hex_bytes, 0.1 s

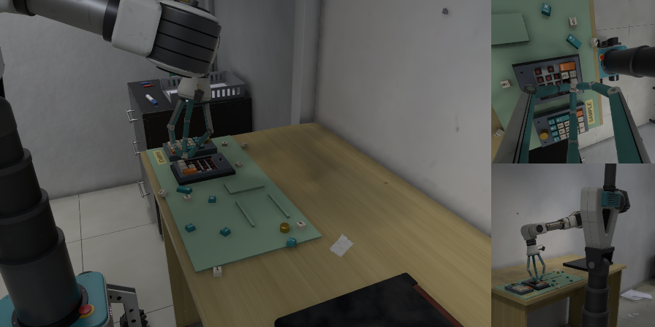R -167 466 949, -21 97 -14, -94 -16 31, 13, tips 0 -13 200, 12 7 200, -10 6 199. Base. Camera 528, -1 47 88, 100 2 0

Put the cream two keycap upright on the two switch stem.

8027E68237FA819796FFF800800800800800800800800800800800800
